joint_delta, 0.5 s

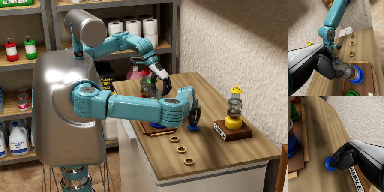R joints 91 25 -98 87 67 -45 29, 569 -29 56, 0 0 -100, 74 68 0, 7, tips 15 36 125, 21 56 125, 4 59 126. L joints 99 36 -79 121 76 -70 39, 427 33 207, -3 0 -100, -65 76 2, 29, tips 15 -19 124, 21 -63 126, 4 -64 125. Torso joints 295. Base. Camera -33 -1480 957, 22 87 -44, 97 -26 -2

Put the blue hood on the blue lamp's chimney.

R500500500499501500499493t501509498i500495499m501494498 L505499504497508496498510t500506500i500491500m500491500 B500500500
